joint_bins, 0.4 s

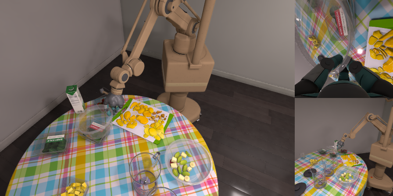R joints -49 57 138 5 62 -157, 499 564 178, 25 40 -88, -85 -33 -40, 0, tips 0 -14 120, 7 4 118, -7 4 119. Torso joints 104. Camera 314 1136 876, -1 -70 -71, -100 1 0

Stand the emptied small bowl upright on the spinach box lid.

126 139 126 96 128 138 11 128 128 128 127 128 128 128 128 128 128
